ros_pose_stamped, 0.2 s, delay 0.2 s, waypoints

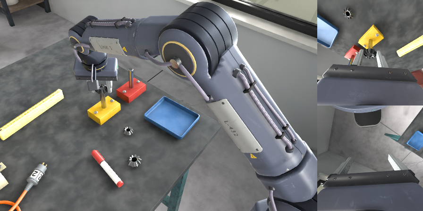R 377 14 1220, 0 0 -100, 0 100 0, 110. L 418 665 966, 26 3 -97, -11 99 0, 39. Camera -161 474 1506, 70 1 -71, 8 -100 6
right_pose: {position: {x: 0.3767, y: 0.0138, z: 1.2204}, orientation: {x: -0.001, y: -1.000, z: 0.001, w: 0.001}}
right_gripper: {position: 0.1100}
left_pose: {position: {x: 0.4185, y: 0.6648, z: 0.9663}, orientation: {x: -0.053, y: 0.990, z: 0.007, w: 0.132}}
left_gripper: {position: 0.0393}

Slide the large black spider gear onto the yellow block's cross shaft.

right_pose: {position: {x: 0.3770, y: 0.0138, z: 1.2204}, orientation: {x: -0.001, y: -1.000, z: 0.000, w: 0.001}}
left_pose: {position: {x: 0.4188, y: 0.6647, z: 0.9494}, orientation: {x: -0.049, y: 0.990, z: 0.007, w: 0.130}}
left_gripper: {position: 0.0239}
